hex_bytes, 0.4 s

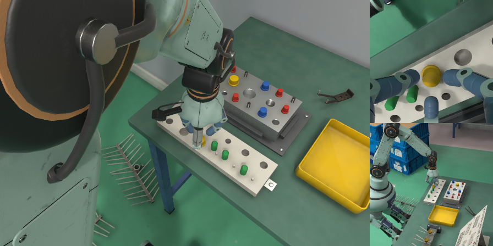R 25 540 345, -1 100 0, 18 1 98, 32, tips 0 -24 146, 21 12 146, -20 12 146. Base. Camera 591, -1 82 57, 100 2 0

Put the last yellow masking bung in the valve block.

7FC8098D8800800800D6280084A7FF7DA7EF7FF8317EA807800800800
